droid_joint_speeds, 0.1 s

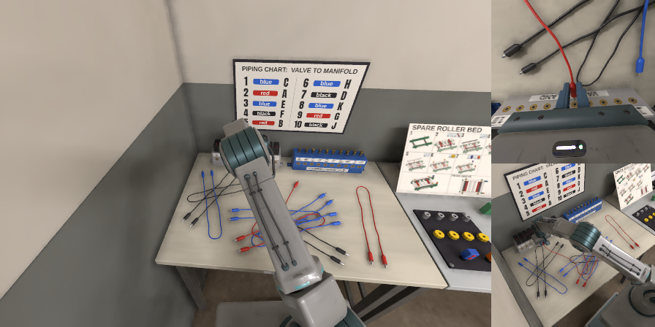R joints -27 56 -25 70 23 48 7, 724 150 50, 18 -2 -98, 11 99 0, 12. Torso joints 507. Base. Camera 7 148 706, 75 -2 -66, -2 -100 0

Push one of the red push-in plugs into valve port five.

[0.07, 0.12, 0.00, -0.26, -0.01, 0.13, 0.03, 1.00, 0.000, 0.000, 0.000, 0.00]
